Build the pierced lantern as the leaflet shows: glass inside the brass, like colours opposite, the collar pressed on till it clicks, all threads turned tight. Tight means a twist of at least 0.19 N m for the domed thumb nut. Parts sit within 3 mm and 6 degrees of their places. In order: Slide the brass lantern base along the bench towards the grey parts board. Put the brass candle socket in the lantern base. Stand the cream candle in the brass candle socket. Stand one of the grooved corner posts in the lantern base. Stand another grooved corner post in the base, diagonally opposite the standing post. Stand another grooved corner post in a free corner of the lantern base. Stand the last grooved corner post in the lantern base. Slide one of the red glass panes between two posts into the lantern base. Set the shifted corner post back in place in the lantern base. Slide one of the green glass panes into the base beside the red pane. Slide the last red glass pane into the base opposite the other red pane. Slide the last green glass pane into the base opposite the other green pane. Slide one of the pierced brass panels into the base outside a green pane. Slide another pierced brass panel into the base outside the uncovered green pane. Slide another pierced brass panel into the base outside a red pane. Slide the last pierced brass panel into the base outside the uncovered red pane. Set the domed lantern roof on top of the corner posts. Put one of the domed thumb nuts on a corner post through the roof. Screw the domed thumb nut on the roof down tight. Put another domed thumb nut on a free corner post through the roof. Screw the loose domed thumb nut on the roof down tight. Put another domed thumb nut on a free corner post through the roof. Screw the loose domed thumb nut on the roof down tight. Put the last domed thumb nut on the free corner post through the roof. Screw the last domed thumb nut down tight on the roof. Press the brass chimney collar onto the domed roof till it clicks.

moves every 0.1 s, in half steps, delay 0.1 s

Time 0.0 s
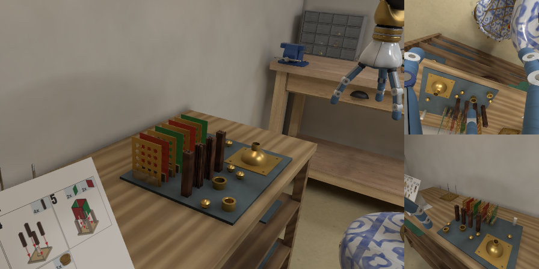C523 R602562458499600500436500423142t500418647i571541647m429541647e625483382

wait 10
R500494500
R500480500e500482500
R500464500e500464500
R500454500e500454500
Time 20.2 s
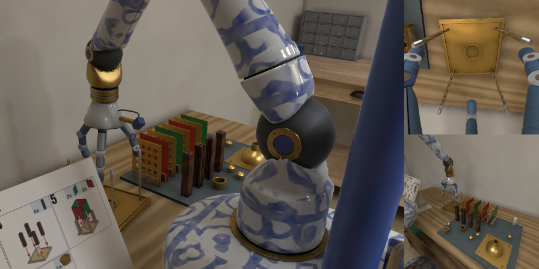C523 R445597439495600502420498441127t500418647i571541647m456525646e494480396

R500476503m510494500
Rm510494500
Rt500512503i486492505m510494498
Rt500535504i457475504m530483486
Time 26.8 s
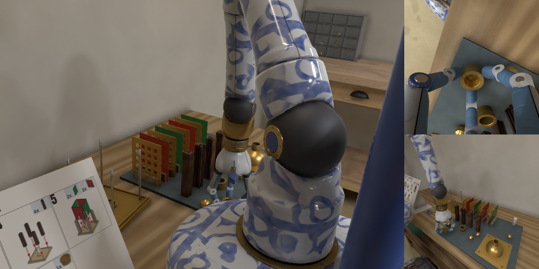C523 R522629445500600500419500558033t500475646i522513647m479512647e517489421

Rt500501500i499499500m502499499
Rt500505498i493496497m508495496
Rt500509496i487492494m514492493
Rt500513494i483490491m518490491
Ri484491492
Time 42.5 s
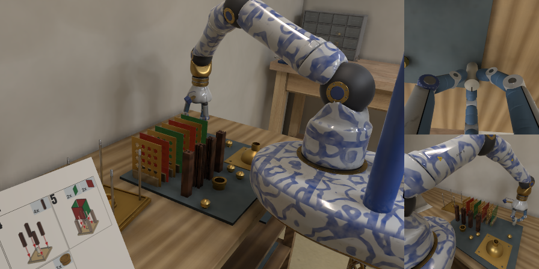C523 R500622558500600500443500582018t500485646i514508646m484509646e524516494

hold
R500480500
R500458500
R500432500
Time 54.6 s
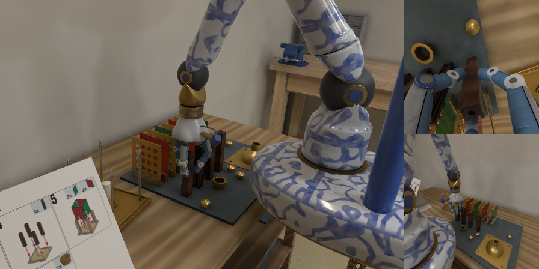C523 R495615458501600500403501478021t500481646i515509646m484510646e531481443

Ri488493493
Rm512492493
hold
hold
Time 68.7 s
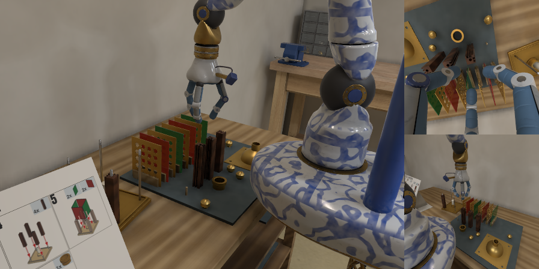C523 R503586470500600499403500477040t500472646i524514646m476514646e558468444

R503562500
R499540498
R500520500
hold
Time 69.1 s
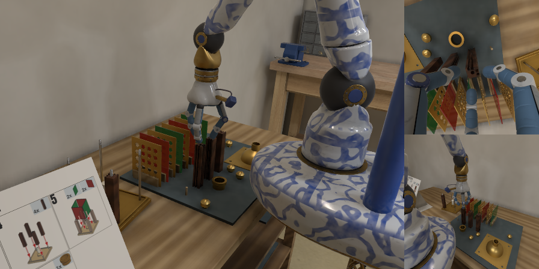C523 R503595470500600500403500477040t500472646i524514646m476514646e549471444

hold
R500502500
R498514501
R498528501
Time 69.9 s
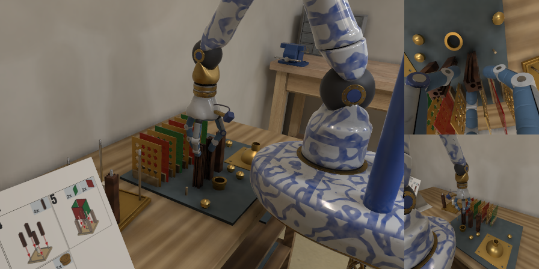C523 R503608470500600500403500477040t500472646i524514646m476514646e539476447

R500544500
R501530502
R502514499
hold
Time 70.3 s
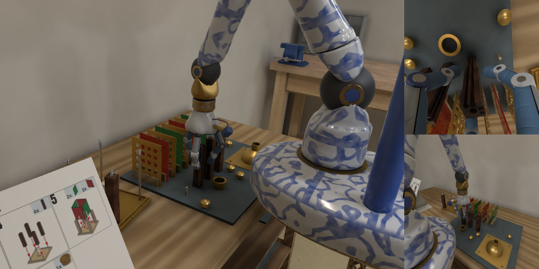C523 R503615470500600500403500477040t500472646i524514646m476514646e534480450

hold
hold
Rt500504500i497498500m504498500
hold
Rt500504500i497498500m504498500
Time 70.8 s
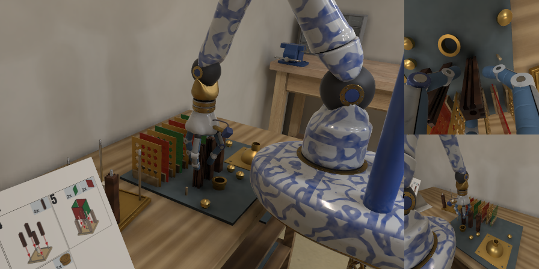C523 R503615470500600500403500477034t500475646i522513646m478513646e534480449

Rt500504500i496498500m504498500
Rt500504500i497498500m504498500
Rt500504500i496498500m504498500
Rt500504500i496498500m504498500
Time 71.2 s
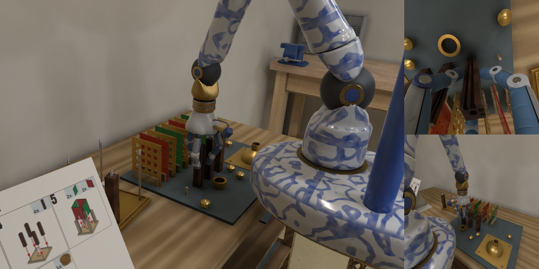C523 R503615470500600500403500477025t500480646i518511646m482511647e534479449

Rt500499500i496498500m499500500
Rt500502499i497498498m503497498
Rt500507497i493495496m509494496
Rt500509496i493495495m510494495
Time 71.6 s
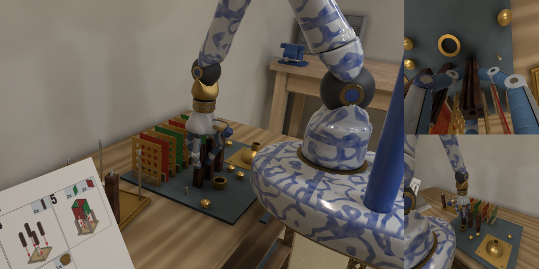C523 R503615470500600500403500477023t500480646i516510646m483510646e534480449

Ri493495497m509495496
Rt500508497i493495497
Rm508494496
Ri492495496
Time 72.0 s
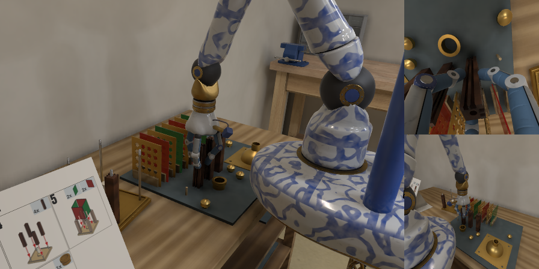C523 R503615470500600500403500477022t500481646i516510646m484510646e534480449

Rm509493496
Rt500508496i491494495m509493495
R500490500t500509496
R500472500
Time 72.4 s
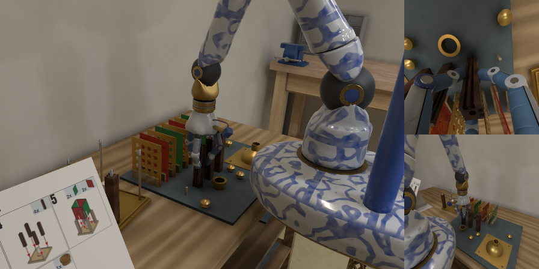C523 R503614470500600500403500477022t500481646i516510646m484510646e534479449

R498448501m510493495
R496424501
R485408497t500511496i490493495m511492494
R469402494502498499500
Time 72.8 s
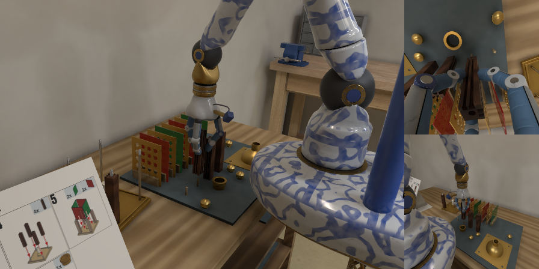C523 R501599470499600500403499477021t500481646i516509646m484510646e546473445

R452408492502496499500t500511495
R434418489500494500500
R418432484500492500500
R405446481500492500500
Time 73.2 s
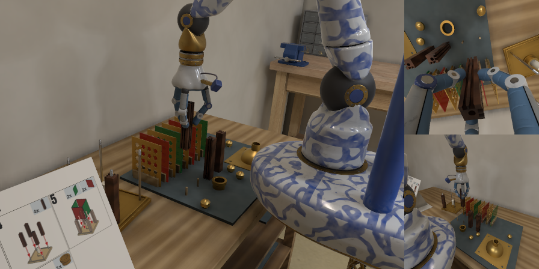C523 R489581467500600500404500473021t500481646i516510646m484510646e550471442

R398458479500492500500
R397462480500492500500
R397464480500492500500e437532489
R397466480498492501500e434538489
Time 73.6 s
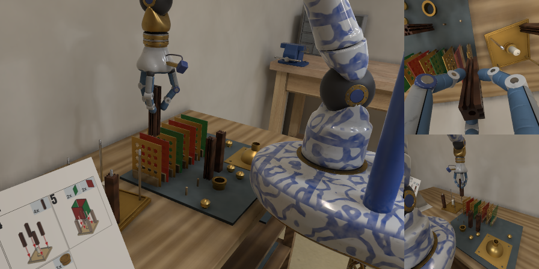C523 R467573463501600500405501468021t500481646i516510646m484510646e537477441

R398466479498492501500
R400466481498492501500
R409482483500492503500
R425512486501494502500
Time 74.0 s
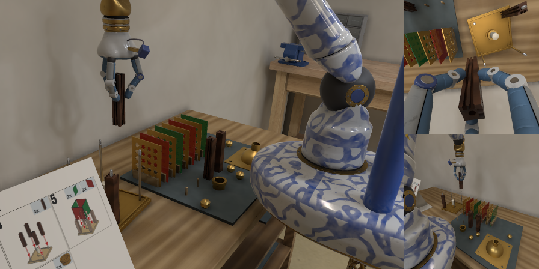C523 R446566458501600500408501462021t500481646i516510646m484510646e523487440

R450532492501496502500
R478538498
R496528501
R500512500i490492495m511491494
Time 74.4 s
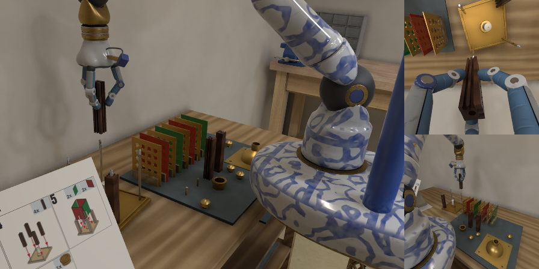C523 R439573457501600500408501460021t500481646i516510646m484510646e517493440

hold
hold
hold
R502502499
R500506500
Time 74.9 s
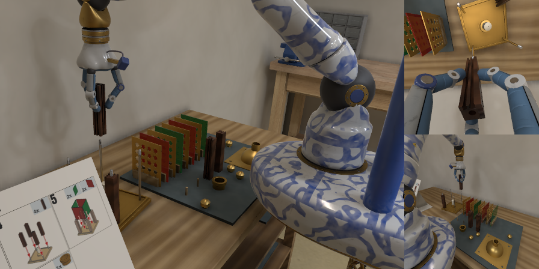C523 R439574457500600500408500460021t500481646i516509646m484509646e517493440

R499508498500498500500
R497510500
R499510498
R499510498
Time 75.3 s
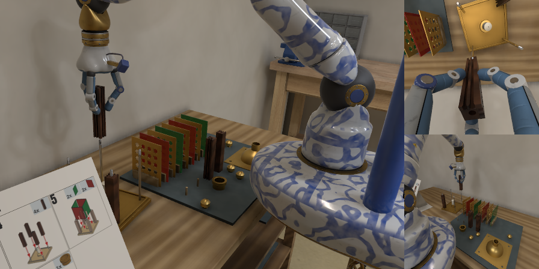C523 R439576457500600500409500460021t500481646i516509646m484509646e516494440

R500510500502498499500
R500510500
R502510499500500500500
R502510496m510490494
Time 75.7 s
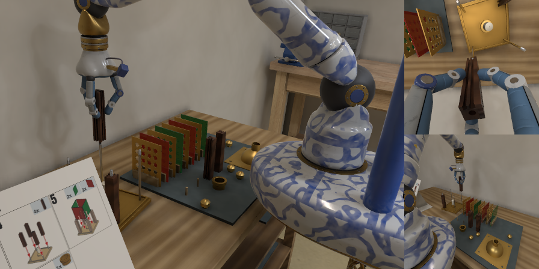C523 R439578457501600501409501459021t500481646i516509646m484509646e515495440

R502508496
R502506493
R502506496
R502508499
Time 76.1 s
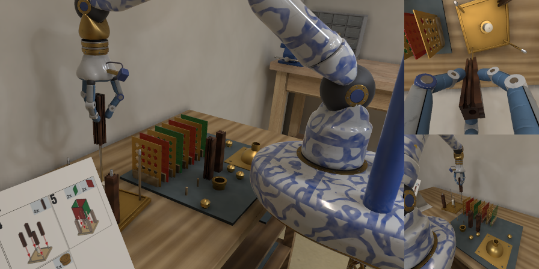C523 R439580456501600501409501459021t500481646i516509646m484508646e515495440

R502510499i491491494m511492494
R502510499
R500508500
R500504500
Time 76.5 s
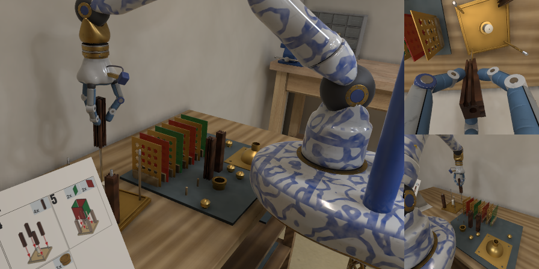C523 R439582456501600501409501459021t500480646i516509646m484508646e515495440

hold
hold
R498510504
R498524507
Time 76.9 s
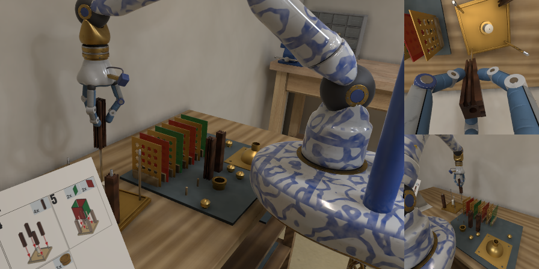C523 R439583456501600501409501459021t500480646i516509646m484508646e515496440

R497542505
R498556501
R500568500
R500574500
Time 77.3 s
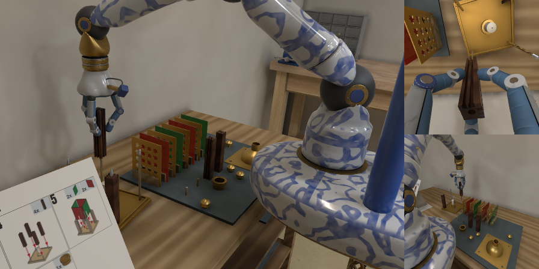C523 R439591456501600501409501459021t500480646i516509646m484508646e512499440

R502572499
R502566499i492492495m510492495
R502552496
R502538496
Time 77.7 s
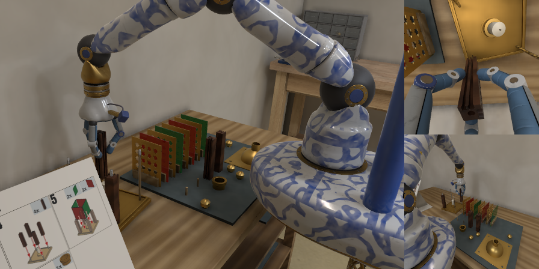C523 R439608457501600501409501459021t500480646i516508645m484509646e507506441

R500520497
hold
hold
hold
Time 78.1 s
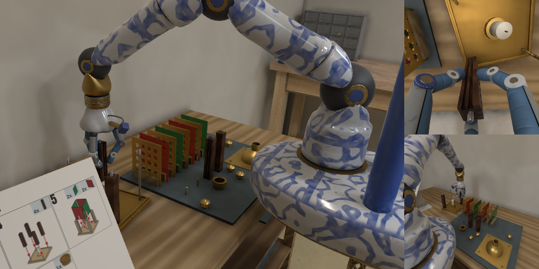C523 R439612456501600501409501459021t500480646i516508645m483509646e506507441

R502498499
R503500500
R503504500
R503508500t500512494i493492496
R502508499
R502508499
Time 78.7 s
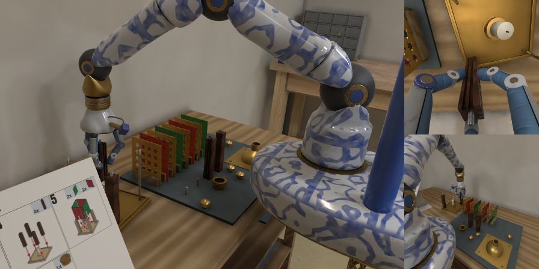C523 R439613457501600501409501459021t500481646i516509646m484509646e506508441

R502506499
R502506499
R500500500
hold
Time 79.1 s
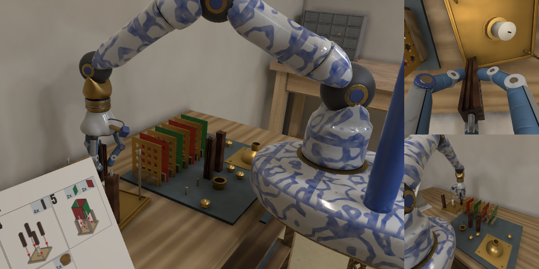C523 R439614457500600501409501459021t500481646i516509646m484509646e506508441

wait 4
R502500499t500508497i495495497m507494496
Rt500502499i499499499m502498499
Rt500499500i501500500m499500500
Rt500499500i501500500m499501500
Rt500498500i502501500m499501500
Rt500498500i502501500m498501500
Rt500494500i506503500m494503500
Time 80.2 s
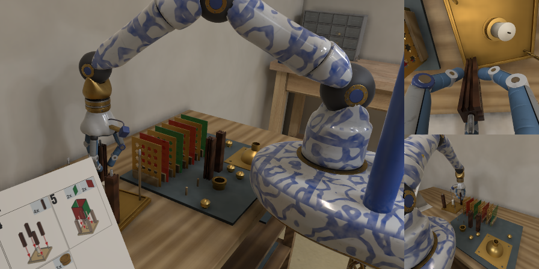C523 R439614456501600501409501459027t500478646i518510646m481511647e506508441

Ri506503501m494503500
Ri505503501
Rm498501500
hold
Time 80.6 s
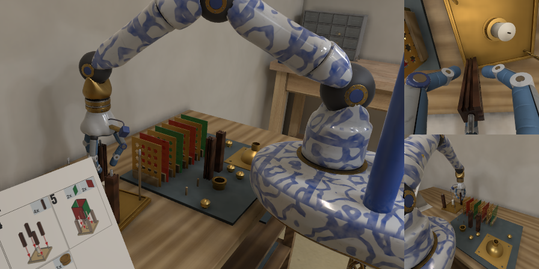C523 R439614456501600501409501459039t500473646i524513647m476514647e506508441

hold
R501492502
R501474502
R500452500
R500428500
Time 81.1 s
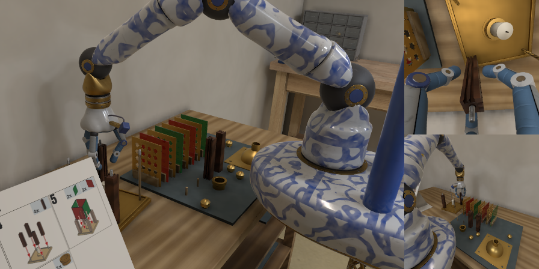C523 R439608457500600501409501459039t500473646i524513647m476514647e508505441

R500408500
R500394500
R501388502
R503388503
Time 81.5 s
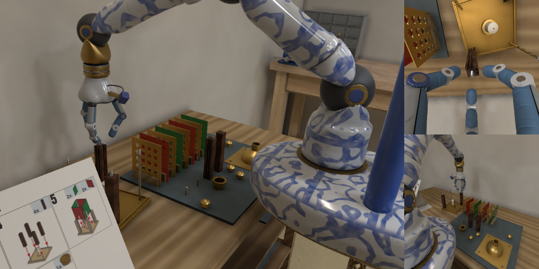C523 R439587457500600501409500459039t500473646i524513647m476514647e514497441

R504392512499502498500
R514414540499506498500
R527442571500510500500
R543478589500512500500
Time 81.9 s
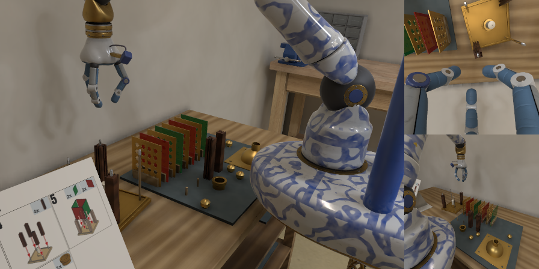C523 R441569462500600500408500462039t500473646i524513647m476514647e518492443

R561504585500512500500
R582516560500510500500e546460509
R600518535500508500500
R609520515
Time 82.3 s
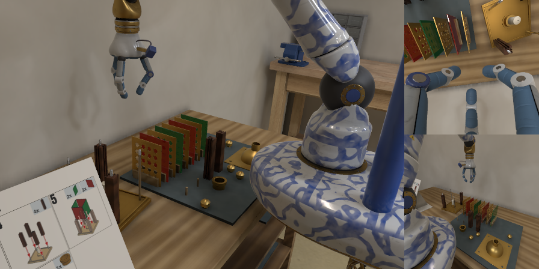C523 R455570478500600500405500469039t500473646i524513647m476514647e526485448

R613522509499504498500
R612520508499504498500
R612520508500506497500
R613520506
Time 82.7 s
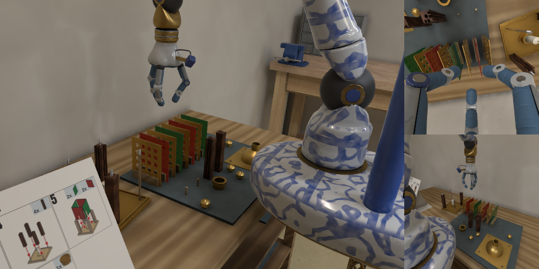C523 R482575480499600500404499473039t500473646i524513647m476514647e545473447

R610524506500504500500
R606532507500504500500
R595546506500504497500
R569562503500504497500
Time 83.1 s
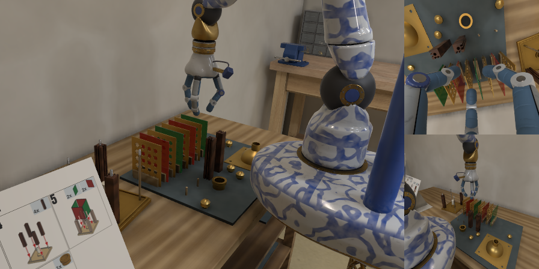C523 R505583482499600500403499476039t500473646i524513647m476514647e558469447

R542570502
R518560501
R506540501
R500518500
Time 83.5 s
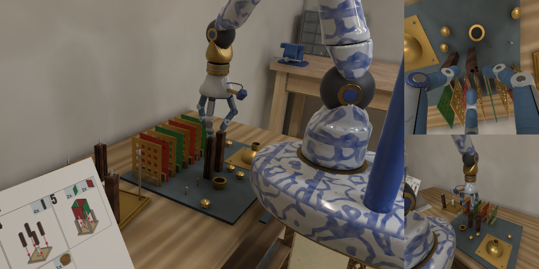C523 R510595482500600500403500477039t500473646i524513647m476514647e552470449

hold
hold
hold
hold
R500514503
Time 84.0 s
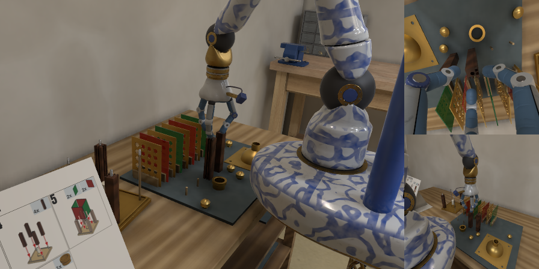C523 R510596482500600500403500477039t500473646i524513647m476514647e552471450

R500530503
R498546501499502498500
R500554500
R500558500e453526518
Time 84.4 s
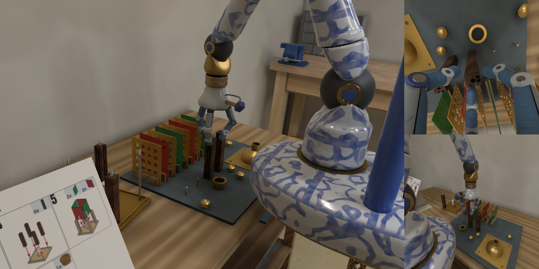C523 R510605482501600500403501478039t500473646i524513647m476514647e544474453

R500554500e457526520
R502544499e468522518
R502530499e480514516
R502514499e490508510
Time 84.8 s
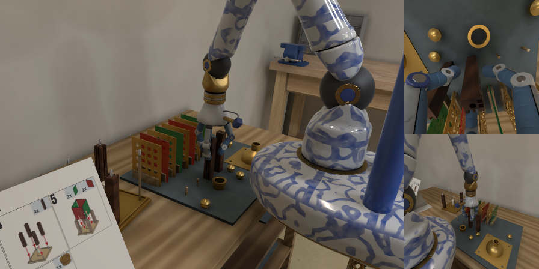C523 R510614482501600500403501478039t500473646i524513647m476514647e536479457

R500504500e497502503
R500500500
hold
hold
hold
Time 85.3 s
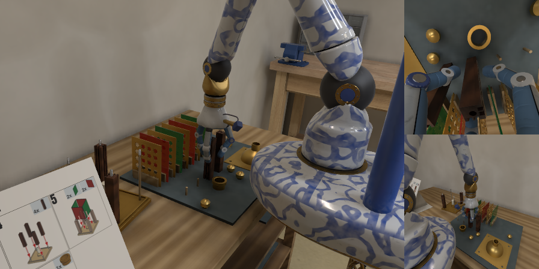C523 R510615482500600500403500478039t500473646i524513647m476514647e536479457

Rt500504500i495498500m504498500
hold
Rt500504500i495498500m504498500
Rt500504500i496497500m504498500
Rt500504500i496497500m504498500
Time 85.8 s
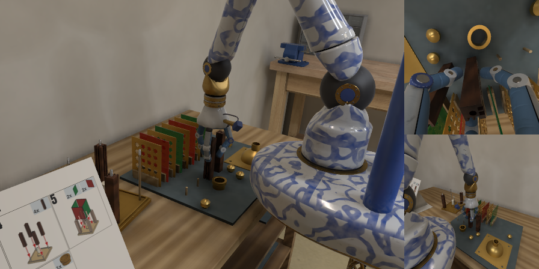C523 R510615482500600500403500478029t500478646i519511647m480511647e536479457

Rt500504500i496497500m504498500
Rt500504500i495497500m504497500
Rt500501500i497498499m503498499
Rt500505498i492495496m508495496
Rt500509495i487493492m513493493
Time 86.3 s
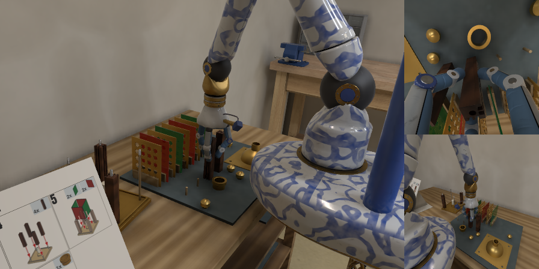C523 R510615482500600500403500478023t500480647i516509647m483510647e536479457

Rt500511495i486493492m513492493
Ri488493493
Ri491495495m512491493
Ri492496496
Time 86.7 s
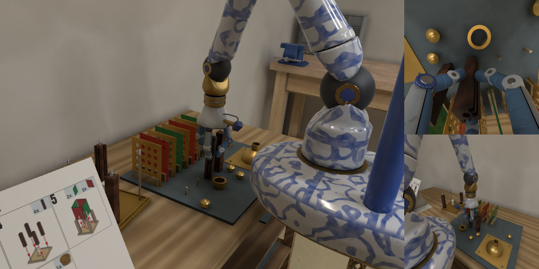C523 R510615482500600500403500478018t500482646i512506645m484511646e536479457

Rm512490493
R500490500
R500472500
R499450498m511489493
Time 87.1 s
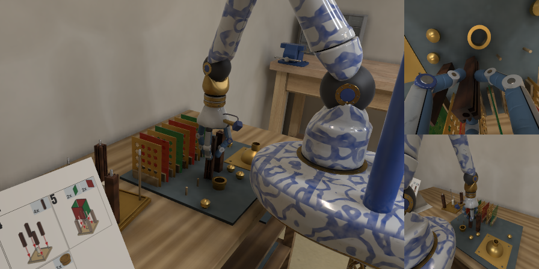C523 R510613482501600500403500478018t500482646i512506645m484510646e538478456

R495430497
R483416488500498500500i493497497
R467412475500496500500
R451420462500494500500
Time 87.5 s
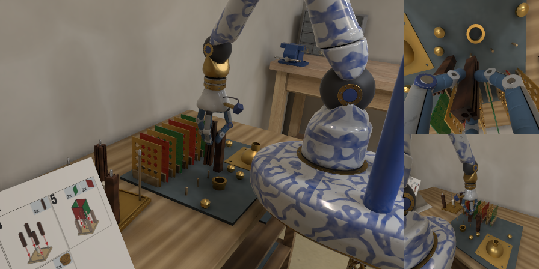C523 R508598480500600500403500477018t500481646i512506645m484510646e550471448

R437436451500492500500m511488493
R428448442500492500500
R424456441499492498500
R423460439497492500500
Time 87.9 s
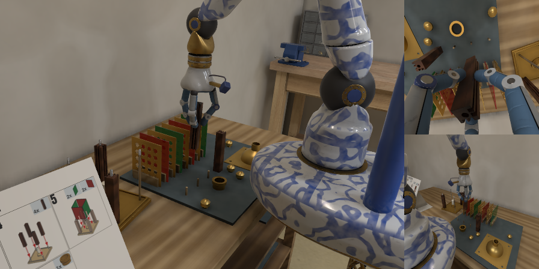C523 R494585470500600500404500472018t500481646i512506645m484509646e551470443

R423460439498492501500
R423460439498492501500
R425460439498492501500t500510495i494498498m510488493
R428464442498492501500
